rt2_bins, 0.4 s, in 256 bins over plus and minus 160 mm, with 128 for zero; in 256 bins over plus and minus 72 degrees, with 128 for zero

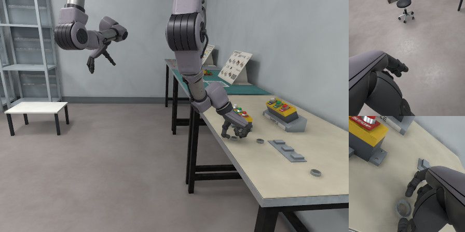R 139 -398 805, 1 0 -100, 38 -93 0, 24, tips 15 20 109, 23 74 110, 5 44 75, -11 40 66, -27 38 60. L 251 345 1024, 40 -8 -92, 49 -82 28, 96, tips 15 12 123, 26 -105 124, 5 -106 125, -16 -106 122, -40 -102 103. Base. Camera -776 -497 1211, 87 36 -34, 39 -92 4

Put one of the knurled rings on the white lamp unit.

0 128 128 123 128 128 128 192 128 129 128 128 128 128 128 128 128 128 128 128 128 128 128 128 128 128 128 128 128 0 128 128 128 128 128 128 128 128 128 128 128 128 128 128 128 128 128 128
